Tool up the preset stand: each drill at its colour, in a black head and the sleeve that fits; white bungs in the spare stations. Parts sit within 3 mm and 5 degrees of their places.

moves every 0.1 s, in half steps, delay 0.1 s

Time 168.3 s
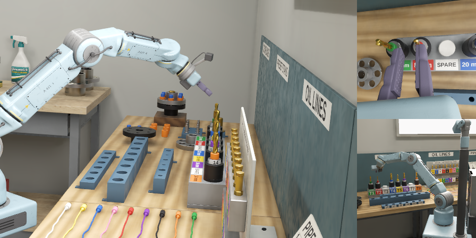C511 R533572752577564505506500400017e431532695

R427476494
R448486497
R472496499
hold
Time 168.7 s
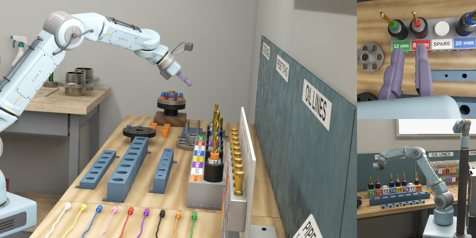C511 R519568751577564505506500400017e422524692

hold
hold
hold
hold
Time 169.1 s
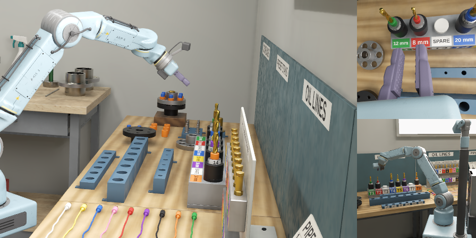C511 R518568751577564504506500400017e422524692

hold
hold
hold
hold
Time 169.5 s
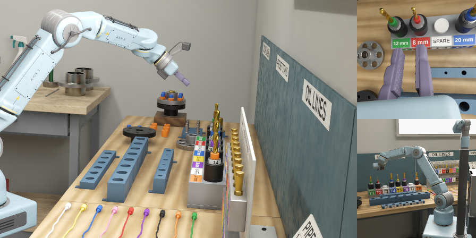C511 R519568751577564504506500400017e422524692

hold
hold
hold
hold
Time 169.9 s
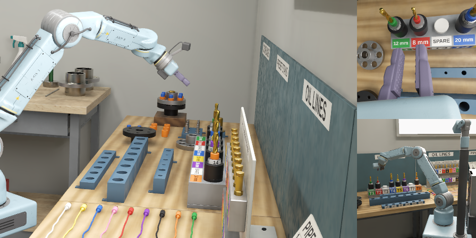C511 R519568751577564504506500400017e422524692

done
